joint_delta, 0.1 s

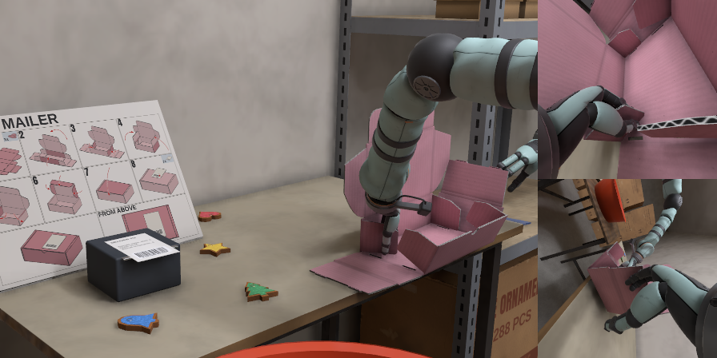R joints 83 78 -104 97 3 34 26, 518 -225 106, 47 32 -82, -5 94 33, 66, tips 13 0 104, 18 79 105, 4 77 105. L joints 101 31 -129 70 6 10 96, 598 62 17, 10 0 -99, -50 86 -5, 0, tips 14 -32 104, 21 -41 105, 3 -42 103. Torso joints 238. Base. Camera -170 1102 471, 70 -67 -25, -69 -73 1

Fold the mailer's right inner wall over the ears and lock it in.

R492500506475444550432502t500500500i500500500m501504499 L474492513478493501487500t501478491i496510495m500503499 T499 B500500500
